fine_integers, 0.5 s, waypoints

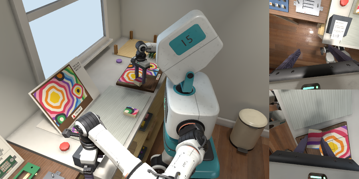R 288 -450 934, 0 0 -100, 74 -67 0, 55. L 419 340 1052, 0 0 -100, 0 -100 0, 128. Base. Camera 244 796 1805, 5 -79 -61, -100 -7 1
28796,-45017,93383,-28661,-12795,27,5524,41916,34034,105220,31406,17,0,12800,0,0,0

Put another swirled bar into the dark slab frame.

24220,-51456,93369,-31417,-176,-22,4526,41909,34030,105218,31415,16,8,12800,0,-2,1
